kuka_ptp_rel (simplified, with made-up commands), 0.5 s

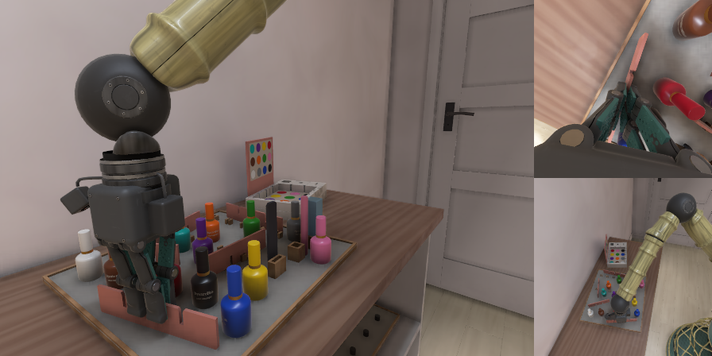R joints 135 20 33 109 -51 -49 48, 697 -98 46, 0 0 -100, 6 -100 0, 3. Torso joints 479. Camera 433 110 256, 44 -87 -21, -90 -44 -3

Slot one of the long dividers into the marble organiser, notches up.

PTP_REL {A1 5.21, A2 2.10, A3 1.56, A4 -1.02, A5 4.19, A6 -6.21, A7 -1.96}
GRIP(0.0)
